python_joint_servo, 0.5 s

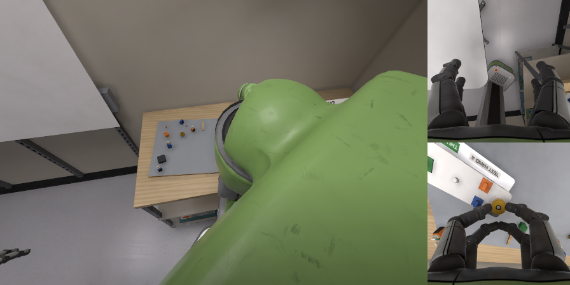R joints 66 -17 71 57 123 144 6, 243 -568 116, 0 0 -100, 63 77 0, 20, tips 18 -18 145, 18 18 146, -18 4 141, -18 -5 141. L joints 16 -3 76 45 107 163 -148, 515 322 202, 0 0 -100, 52 -85 0, 126, tips 18 74 147, 18 -74 147, -18 -74 147, -18 74 147. Torso joints 798. Base. Head -56 55. Camera 73 -61 774, 32 -47 -82, -83 -56 0
right.servo_j([1.160, -0.304, 1.243, 0.996, 2.141, 2.522, 0.097])
right.gripper.move(0.020)
right.move_thumb(0.018, -0.018, 0.145)
right.move_index(0.018, 0.018, 0.146)
right.move_middle(-0.018, 0.004, 0.141)
right.move_ring(-0.018, -0.005, 0.141)
left.servo_j([0.283, -0.046, 1.324, 0.783, 1.865, 2.844, -2.586])
left.gripper.move(0.126)
left.move_thumb(0.018, 0.074, 0.147)
left.move_index(0.018, -0.074, 0.147)
left.move_middle(-0.018, -0.074, 0.147)
left.move_ring(-0.018, 0.074, 0.147)
torso.move(0.798)
base.move(0.000, 0.000, 0.000)
head.move(-0.978, 0.961)

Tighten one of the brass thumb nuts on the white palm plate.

right.servo_j([1.158, -0.304, 1.239, 0.999, 2.142, 2.518, 0.103])
right.gripper.move(0.027)
right.move_thumb(0.018, -0.022, 0.145)
right.move_index(0.018, 0.022, 0.145)
right.move_middle(-0.018, 0.007, 0.141)
right.move_ring(-0.018, -0.008, 0.141)
